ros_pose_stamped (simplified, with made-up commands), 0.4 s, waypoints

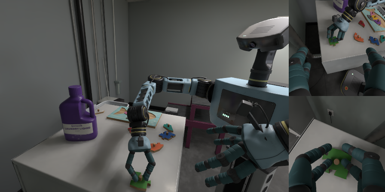R 554 -45 44, 20 59 -78, 94 -33 0, 19, tips 19 -17 131, 19 18 131, -19 17 131, -19 -18 131. L 443 115 232, 34 -69 -64, -85 -52 10, 112, tips 19 66 131, 19 -66 131, -19 -66 131, -19 66 131. Base. Camera 711 276 464, -43 -84 -33, -89 45 2
right_pose: {position: {x: 0.5539, y: -0.0453, z: 0.0437}, orientation: {x: -0.770, y: -0.547, z: -0.268, w: 0.192}}
right_gripper: {position: 0.0187}
right_thumb: {thumb_x: 0.0186, thumb_y: -0.0172, thumb_z: 0.1305}
right_index: {index_x: 0.0186, index_y: 0.0177, index_z: 0.1306}
right_middle: {middle_x: -0.0186, middle_y: 0.0169, middle_z: 0.1309}
right_ring: {ring_x: -0.0186, ring_y: -0.0178, ring_z: 0.1308}
left_pose: {position: {x: 0.4435, y: 0.1145, z: 0.2322}, orientation: {x: 0.799, y: -0.424, z: 0.346, w: 0.247}}
left_gripper: {position: 0.1117}
left_thumb: {thumb_x: 0.0186, thumb_y: 0.0661, thumb_z: 0.1310}
left_index: {index_x: 0.0186, index_y: -0.0662, index_z: 0.1310}
left_middle: {middle_x: -0.0186, middle_y: -0.0662, middle_z: 0.1310}
left_ring: {ring_x: -0.0186, ring_y: 0.0662, ring_z: 0.1310}
base: {forward: 0.0000, left: 0.0000, turn_left: 0.000}

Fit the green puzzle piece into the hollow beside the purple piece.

right_pose: {position: {x: 0.5538, y: -0.0446, z: 0.0414}, orientation: {x: -0.771, y: -0.545, z: -0.270, w: 0.188}}
right_gripper: {position: 0.0077}
right_thumb: {thumb_x: 0.0186, thumb_y: -0.0111, thumb_z: 0.1305}
right_index: {index_x: 0.0186, index_y: 0.0117, index_z: 0.1306}
right_middle: {middle_x: -0.0186, middle_y: 0.0094, middle_z: 0.1309}
right_ring: {ring_x: -0.0186, ring_y: -0.0117, ring_z: 0.1308}
left_pose: {position: {x: 0.4435, y: 0.1146, z: 0.2321}, orientation: {x: 0.799, y: -0.424, z: 0.347, w: 0.247}}
base: {forward: -0.0001, left: -0.0002, turn_left: 0.001}
